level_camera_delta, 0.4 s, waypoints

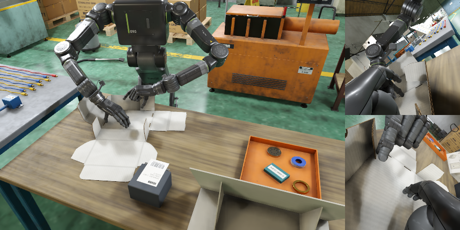R -303 764 1011, 4 100 -3, 97 -4 -24, 96, tips 15 -14 122, 21 106 124, 4 106 125, -12 106 122, -28 104 102. L -225 708 1105, -57 82 -4, 82 57 6, 60, tips 15 4 124, 15 -98 125, 6 -44 74, -10 -40 66, -21 -39 60. Base. Camera 778, -2 59 81, 100 4 0

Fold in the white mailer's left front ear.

R496520505503499503495t498506501i500500500m501484504r500500500l500499501 L499500499500500500501t502501501m500499500r500500500l501501500 B500500500
